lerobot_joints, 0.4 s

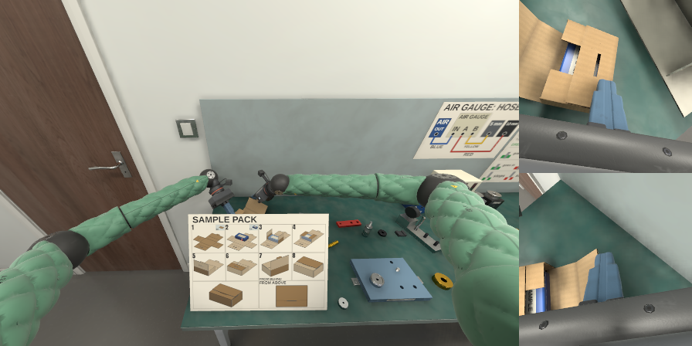R joints 76 47 -95 108 -128 39 29, 828 -93 67, 52 47 -71, 72 -69 7, 0. L joints 63 31 -74 86 -63 90 -77, 725 19 54, -61 -48 -63, -71 68 18, 0. Torso joints 670. Base. Camera 153 -15 650, 83 -13 -54, -15 -99 0
{"right_j1.pos": 76.5, "right_j2.pos": 46.7, "right_j3.pos": -94.7, "right_j4.pos": 108.2, "right_j5.pos": -128.4, "right_j6.pos": 38.6, "right_j7.pos": 28.8, "right_grip.pos": 0, "left_j1.pos": 62.9, "left_j2.pos": 30.9, "left_j3.pos": -73.5, "left_j4.pos": 85.8, "left_j5.pos": -62.7, "left_j6.pos": 90.0, "left_j7.pos": -77.4, "left_grip.pos": 0, "t1.pos": 669.9, "forward.pos": 0.0, "left.pos": 0.0, "turn_left.pos": 0.0}

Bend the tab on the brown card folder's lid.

{"right_j1.pos": 77.6, "right_j2.pos": 47.0, "right_j3.pos": -93.6, "right_j4.pos": 110.2, "right_j5.pos": -126.6, "right_j6.pos": 40.4, "right_j7.pos": 29.2, "right_grip.pos": 20, "left_j1.pos": 62.8, "left_j2.pos": 30.9, "left_j3.pos": -73.6, "left_j4.pos": 85.8, "left_j5.pos": -62.9, "left_j6.pos": 89.8, "left_j7.pos": -77.4, "left_grip.pos": 0, "t1.pos": 669.5, "forward.pos": 0.0, "left.pos": 0.0, "turn_left.pos": 0.0}
